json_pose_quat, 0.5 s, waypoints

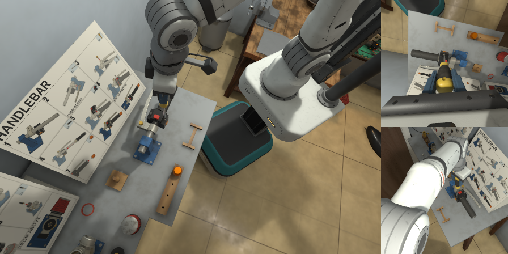R 542 -74 276, 3 -3 -100, 58 81 -1, 31. Camera 685 174 745, -30 -26 -92, -85 52 13
{"arm": {"position": [0.542, -0.074, 0.276], "rotation": [0.019, 0.305, 0.952, -0.009], "gripper": 0.031}}

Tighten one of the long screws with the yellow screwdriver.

{"arm": {"position": [0.541, -0.075, 0.274], "rotation": [0.009, 0.786, 0.617, -0.029], "gripper": 0.000}}
